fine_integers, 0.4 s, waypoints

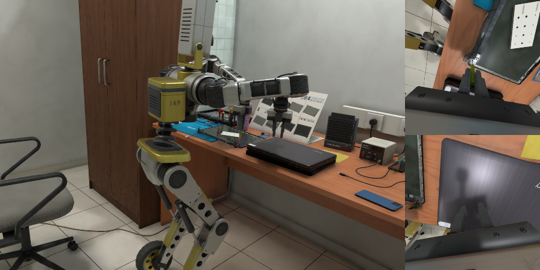R 458 -143 857, 4 4 -100, 62 -79 0, 26. L 363 29 859, -1 3 -100, 92 38 0, 10. Base. Camera -671 -1324 1320, 49 82 -29, 86 -50 4
45845,-14278,85659,-29475,-10176,-814,2616,36256,2879,85854,-17371,-25949,-276,1021,0,0,0

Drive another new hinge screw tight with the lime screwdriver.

45858,-14281,85621,-29475,-10175,-805,2616,36310,2955,85551,-27620,-14502,-88,20,-12,0,2
